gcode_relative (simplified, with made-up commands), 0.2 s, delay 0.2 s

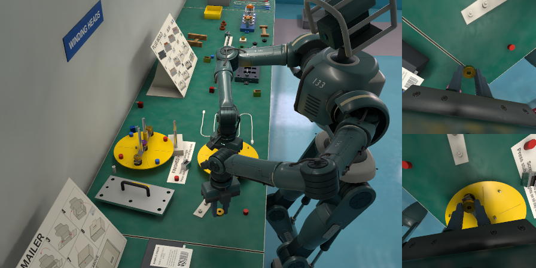R 398 2 90, 0 1 -100, 81 -58 -1, 25. L 460 264 122, 0 0 -100, -97 -23 0, 26. Base. Camera 627 1189 1135, -9 -79 -60, -99 12 0

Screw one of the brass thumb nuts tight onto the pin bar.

T1 G91 G1 X0.2 Y0.9 Z-3.1 A0.0 B0.1 C-1.0 S1.4
T2 G91 G1 X-0.3 Y-0.1 Z-0.7 A0.0 B0.0 C0.0 S0.7
